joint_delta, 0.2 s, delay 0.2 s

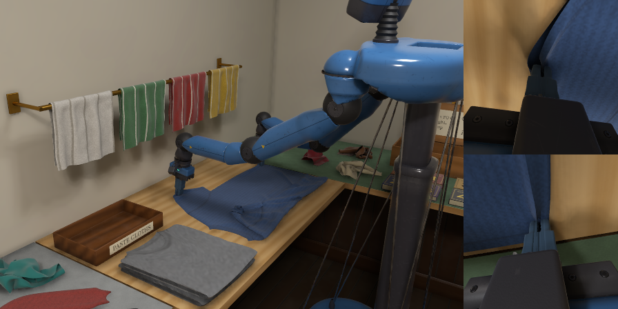R joints 11 34 69 0 -102 -101, 628 -322 16, 2 0 -100, 100 0 2, 3. L joints -3 50 41 0 -82 -88, 736 187 24, 16 0 -99, -99 0 -16, 2. Torso joints 617. Base. Camera -316 1478 769, 50 -80 -33, -85 -53 2

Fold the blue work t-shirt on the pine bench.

R507450609511485497499 L496394767493367502498 B500500500
